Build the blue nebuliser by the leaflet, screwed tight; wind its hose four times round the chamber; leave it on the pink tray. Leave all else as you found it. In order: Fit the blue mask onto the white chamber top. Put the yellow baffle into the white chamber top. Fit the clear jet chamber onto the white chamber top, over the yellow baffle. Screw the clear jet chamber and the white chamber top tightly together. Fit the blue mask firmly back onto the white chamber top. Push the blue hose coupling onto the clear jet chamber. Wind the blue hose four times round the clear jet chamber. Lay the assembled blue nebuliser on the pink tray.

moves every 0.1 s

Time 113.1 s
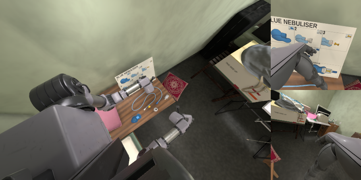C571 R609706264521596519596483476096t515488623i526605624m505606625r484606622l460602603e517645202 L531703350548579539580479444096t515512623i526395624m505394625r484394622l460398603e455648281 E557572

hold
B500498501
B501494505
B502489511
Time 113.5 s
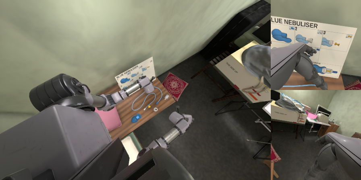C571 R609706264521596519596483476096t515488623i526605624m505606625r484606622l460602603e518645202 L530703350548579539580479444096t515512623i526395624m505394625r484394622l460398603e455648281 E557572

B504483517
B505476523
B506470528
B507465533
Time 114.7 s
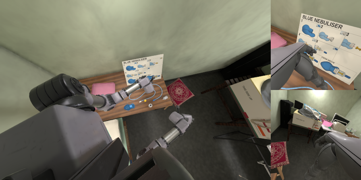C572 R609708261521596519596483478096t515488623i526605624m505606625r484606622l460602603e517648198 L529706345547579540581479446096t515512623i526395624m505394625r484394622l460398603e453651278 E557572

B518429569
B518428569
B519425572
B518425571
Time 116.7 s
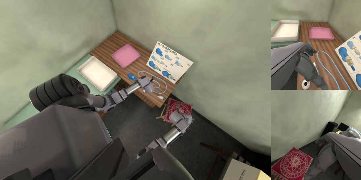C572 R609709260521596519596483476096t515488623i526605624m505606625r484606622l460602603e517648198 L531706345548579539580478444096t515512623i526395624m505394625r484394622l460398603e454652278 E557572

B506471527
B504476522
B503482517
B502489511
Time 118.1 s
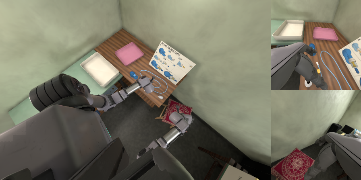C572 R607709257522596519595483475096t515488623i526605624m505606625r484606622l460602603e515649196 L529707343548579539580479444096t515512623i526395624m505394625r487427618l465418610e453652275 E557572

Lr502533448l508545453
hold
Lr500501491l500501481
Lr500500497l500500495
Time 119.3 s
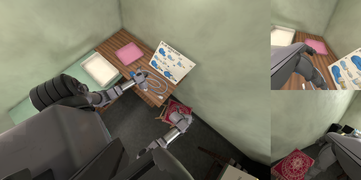C572 R607709257522596519595483475096t515488623i526605624m505606625r484606622l460602603e515649196 L523696366557557559574496433096t515512623i526395624m505394625r489460566l473462559e443652283 E557572

L487450552534520495500
L492448542532526497500
L497449530529532501500
L501455517525536505500
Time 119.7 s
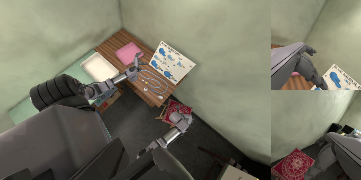C572 R607709257522596519595484475096t515488623i526605624m505606625r484606622l460602603e515649196 L520674384580528553546528416096t515512623i526395624m505394625r489460566l473462559e427646296 E557572

L502466505520539510500
L500479495515540516500
L495492490510538522500
L488503488505535527500e470466530
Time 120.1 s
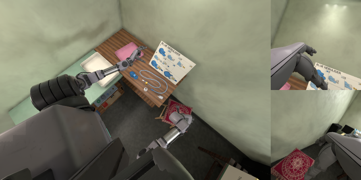C572 R607709257521596519595484475096t515488623i526605624m505606625r484606622l460602603e515649196 L520665382591539512489551415096t515512623i526394624m505394625r489460566l473462559e412635309 E557572

L480511489501529530500e473466528
L472516492500524534500
L467517498500518534500
L465514502500513531500
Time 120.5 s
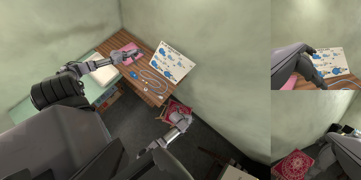C572 R606710258521596519595483475096t515488623i526605624m505606625r484606622l460602603e515650197 L508673379564575484441535427096t515512623i526394624m505394625r489460566l473462559e402622320 E557572

L466510506500508527500
L470508507500505524500
L476505507500503518500
L483502505501501512500
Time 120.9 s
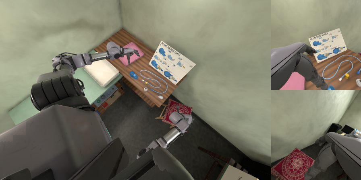C572 R606710258522596519595483475096t515488623i526605624m505606625r484606622l460602603e515650197 L494677382534592480427513433096t515512623i526394624m505394625r489460566l473462559e398613326 E557572

L491501503501500507500
L498500500
hold
hold
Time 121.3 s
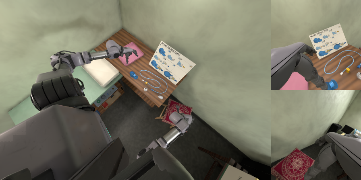C572 R606710258522596519595483475096t515488623i526605624m505606625r484606622l460602603e515650197 L491677382529594481426508433096t515512623i526394624m505394625r489460566l473462559e398611327 E557572

hold
hold
Rr501494501l500499500
Rr503467498l504482506
Rr505439474l510452499
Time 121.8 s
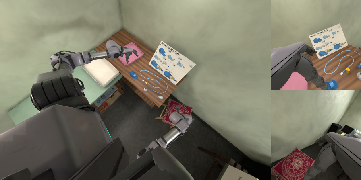C572 R606710258522596519595483475096t515488623i526605624m505606625r486583622l463590608e515650197 L491677382529594481426509433096t515512623i526394624m505394625r489460566l473462559e398611327 E557572

Rr504446453l512439473
Rr502471451l508459454
Rr500494470l502485460
Rr500499489
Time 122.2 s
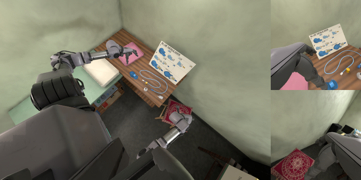C572 R606710258522596519595483475096t515488623i526605624m505606625r489540568l473538563e515650197 L491677382529594481426509433096t515512623i526394624m505394625r489460566l473462559e398611327 E557572

Rr500500496l500500494
hold
R500500499
R501501497498500499500
R502502494497500498500
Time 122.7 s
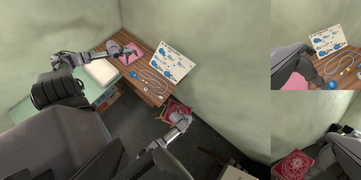C572 R606710258522596518595483475096t515488623i526605624m505606625r489540566l473537560e515650197 L491677382529594481426509433096t515512623i526394624m505394625r489460566l473462559e398611327 E557572

R503502492495501497500
R505502489494501497500
R506502487493501496500
R507501485491501495500
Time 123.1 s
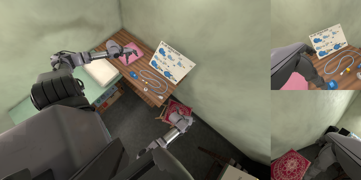C572 R608711253526596510594477476096t515488623i526605624m505606625r489540566l473537560e515650197 L491677382529594481426509433096t515512623i526394624m505394625r489460566l473462559e398611327 E557572

R507501482490501494500
R508500481489501493500
R509499478487501492500
R509497477486501491500
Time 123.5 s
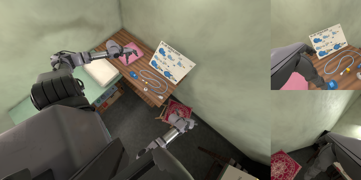C572 R612711245535593495591464480096t515488623i526605624m505606625r489540566l473537560e514650197 L491677382529594481426509433096t515512623i526394624m505394625r489460566l473462559e398611327 E557572

R510495476485500490500
R511493475484500490500
R512489475483500489500
R512485475482500487500
